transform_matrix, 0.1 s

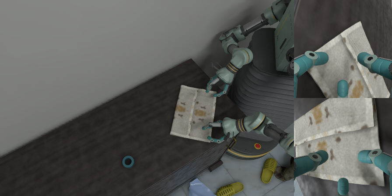R 371 198 884, 48 50 -72, -50 -52 -70, 51, tips 0 -33 146, 29 17 146, -28 17 147. L 356 439 887, 79 8 -61, 61 6 79, 50, tips 0 33 147, 29 -17 147, -29 -17 146. Camera 462 896 1908, 20 -48 -85, -96 -26 -9
right matrix: 0.719 -0.499 0.485 0.371 -0.695 -0.517 0.499 0.198 0.002 -0.696 -0.718 0.884; gripper: 0.051; thumb: 0.000 -0.033 0.146; index: 0.029 0.017 0.146; middle: -0.028 0.017 0.147
left matrix: -0.102 0.610 0.786 0.356 0.995 0.065 0.079 0.439 -0.002 0.790 -0.614 0.887; gripper: 0.050; thumb: 0.000 0.033 0.147; index: 0.029 -0.017 0.147; middle: -0.029 -0.017 0.146

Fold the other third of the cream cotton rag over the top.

right matrix: 0.717 -0.500 0.486 0.371 -0.697 -0.515 0.499 0.197 0.001 -0.696 -0.718 0.871; thumb: 0.000 -0.034 0.146
left matrix: -0.102 0.610 0.786 0.357 0.995 0.064 0.080 0.439 -0.002 0.790 -0.613 0.873; index: 0.029 -0.016 0.147; middle: -0.028 -0.017 0.146
